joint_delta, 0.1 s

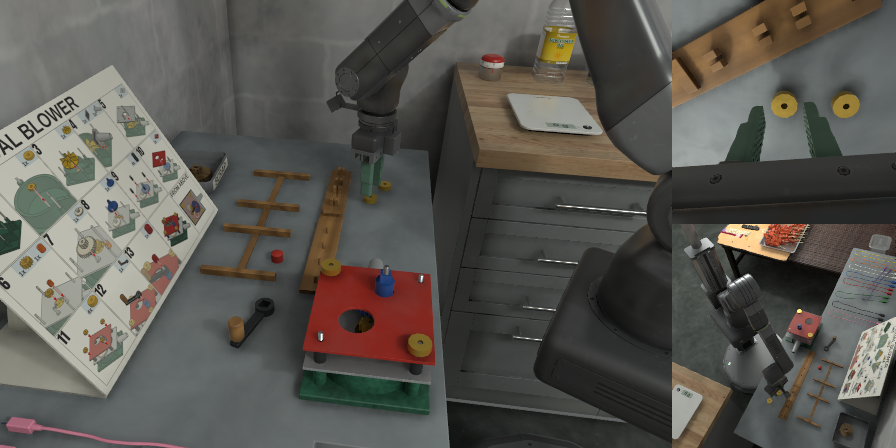R joints 2 48 88 0 44 -10, 558 -87 41, 0 0 -100, 13 -99 0, 35. Torso joints 472. Base. Camera 145 662 514, 46 -70 -55, -82 -57 3

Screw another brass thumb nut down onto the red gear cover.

R500512502500486500500 B500500500
